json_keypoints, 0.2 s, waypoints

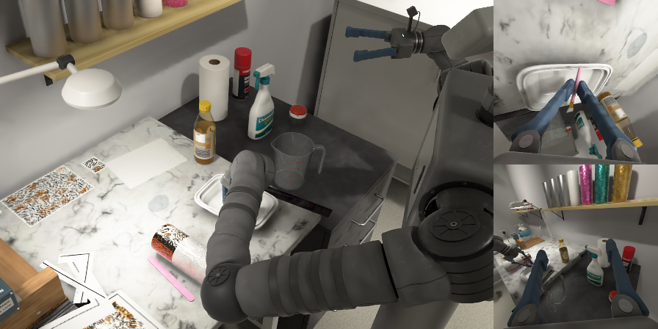R 334 -575 404, 93 37 -7, 37 -93 5, 124. L 514 -97 116, 32 -38 -87, 91 -13 39, 6. Camera 201 778 1047, 23 -72 -65, -93 -35 6
{"right": {"points": [222.8, -618.8, 412.3, 307.3, -507.9, 400.5, 360.8, -641.4, 407.4]}, "left": {"points": [475.7, -51.2, 220.0, 526.0, -98.8, 121.2, 502.4, -95.5, 111.0]}}

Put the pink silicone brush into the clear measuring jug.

{"right": {"points": [222.8, -618.9, 412.3, 307.3, -508.0, 400.5, 360.8, -641.5, 407.4]}, "left": {"points": [465.7, -62.7, 267.8, 516.4, -113.7, 171.1, 500.3, -106.5, 161.0]}}
